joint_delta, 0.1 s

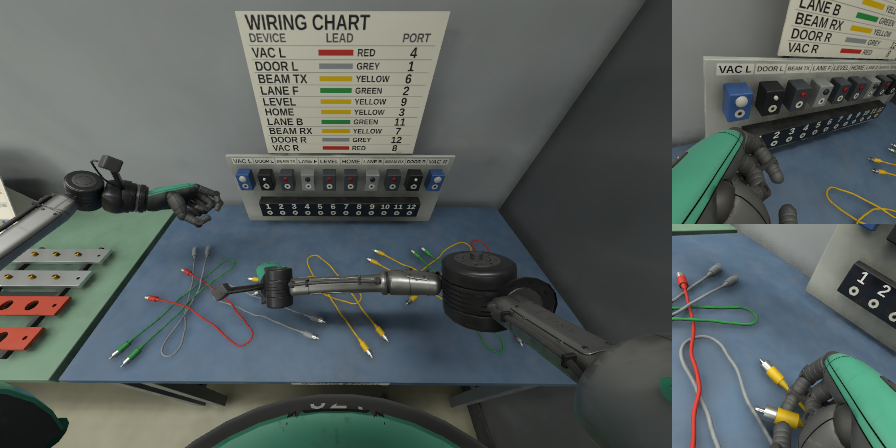R joints 56 4 -97 85 19 -58 90, 381 196 25, -7 25 -97, 96 27 0, 1, tips 18 35 106, 18 57 108, 6 45 62, -10 43 56, -22 41 51. L joints 25 65 -24 86 117 -61 -2, 482 290 216, -22 -73 -65, -97 24 5, 11, tips 17 -28 106, 17 -66 108, 6 -43 74, -10 -40 66, -22 -39 60. Torso joints 385. Base. Head 0 45. Camera 89 0 595, 70 0 -72, 0 -100 0

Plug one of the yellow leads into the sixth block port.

R483492493470485520499499t502512495i502487493m500500501r500501499l500500499 L500500500501500500500501t500501500i500500500m500500500r500500500l500500500 E500499
